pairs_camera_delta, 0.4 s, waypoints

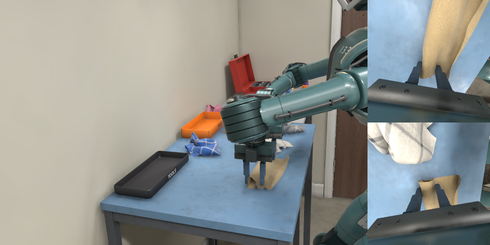R 296 118 1254, 8 96 26, 92 3 -39, 34. L 217 176 1077, 7 96 28, 92 5 -40, 34. Base. Camera 499, -7 -96 -28

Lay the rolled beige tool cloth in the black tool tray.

R: position x=-6 y=+0 z=+2 rotation rx=+0.1 ry=+0.0 rz=+0.1 grip=-12 | L: position x=-6 y=+0 z=+2 rotation rx=+0.1 ry=+0.1 rz=+0.1 grip=-12 | base forward=+0 left=+0 turn_left=+0.0
